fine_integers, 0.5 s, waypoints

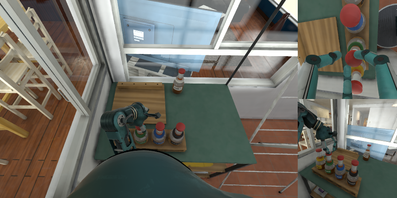R 407 -16 255, 17 -17 -97, -68 69 -24, 34, tips 0 -24 153, 22 13 153, -23 13 153. Base. Head -8 55. Camera 102 -10 880, 57 -8 -82, -14 -99 0
40738,-1563,25488,-11435,28086,-3426,3391,0,-2401,15275,2230,1288,15261,-2252,1300,15258,0,0,0,-1401,9609

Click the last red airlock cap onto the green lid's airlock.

40568,-1337,25288,-11404,28075,-3465,2424,0,-2040,15279,1755,1048,15254,-1865,1054,15252,6,-1,-5,-1372,9612
